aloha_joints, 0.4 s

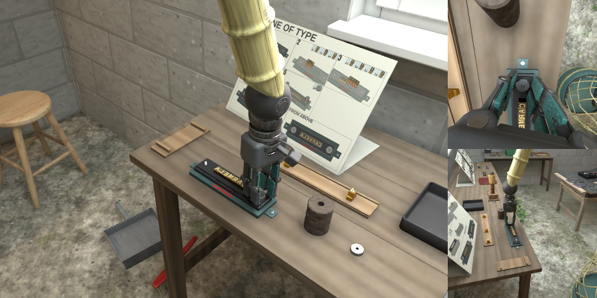R joints 121 16 -8 101 -4 -20 96, 703 -416 811, -1 0 -100, -95 32 1, 31. Torso joints 705. Base. Camera 150 -764 1416, 62 50 -61, 63 -77 0
[2.120, 0.273, -0.137, 1.756, -0.078, -0.350, 1.667, 0.28, 0.705, 0.000, 0.000, 0.000]

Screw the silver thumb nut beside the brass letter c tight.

[2.142, 0.380, -0.047, 1.761, -0.449, -0.383, 1.172, 0.28, 0.706, 0.000, 0.000, 0.000]
